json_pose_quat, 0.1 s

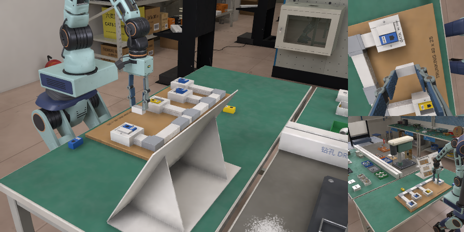R 385 -47 112, -1 -1 -100, -100 -2 1, 48. Base. Camera 1078 -928 613, -46 76 -45, 85 53 2
{"arm": {"position": [0.385, -0.047, 0.112], "rotation": [0.006, 0.713, -0.701, 0.000], "gripper": 0.048}, "base": [0.000, 0.000, 0.000]}

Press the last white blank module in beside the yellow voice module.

{"arm": {"position": [0.378, 0.015, 0.112], "rotation": [0.003, 0.710, -0.704, -0.003], "gripper": 0.037}}
